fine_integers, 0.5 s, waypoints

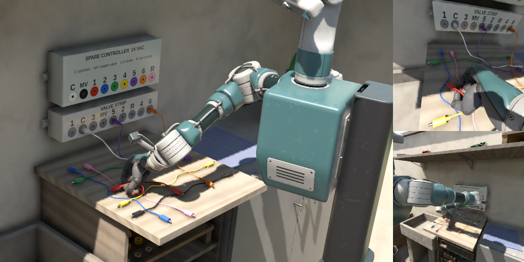R 550 -89 14, 33 32 -89, 70 -72 0, 10, tips 17 29 107, 17 65 108, 6 43 74, -10 40 65, -21 39 59. Base. Camera -290 1286 864, 39 -84 -38, -89 -45 9
54991,-8904,1445,-26779,-10830,-6568,991,1748,2914,10657,1744,6501,10799,637,4309,7383,-965,4046,6546,-2120,3929,5924,0,0,0

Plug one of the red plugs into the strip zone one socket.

55829,-8093,-566,-28244,-8026,-6911,653,1749,3122,10659,1744,6199,10799,635,4399,7327,-1062,3999,6597,-2146,3960,5984,18,2,2
